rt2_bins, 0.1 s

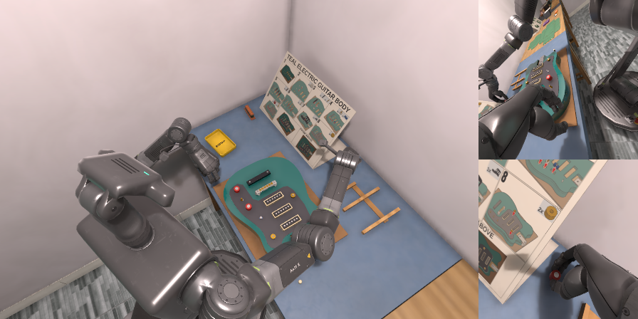R 704 -172 856, 1 21 -98, 100 -8 0, 16, tips 14 30 124, 24 61 126, 7 62 125, -10 40 62, -21 39 56. L 304 172 930, 0 0 -100, 0 100 0, 25, tips 15 -27 125, 23 -67 126, 7 -67 125, -10 -40 66, -21 -39 59. Base. Camera 19 -339 1890, 37 41 -84, 65 -76 -9

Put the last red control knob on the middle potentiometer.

0 125 129 137 128 128 128 253 128 128 128 128 128 128 128 128 128 128 128 127 128 128 128 128 128 128 128 128 128 187 128 128 128 128 128 128 128 128 128 128 128 128 128 128 128 128 128 128
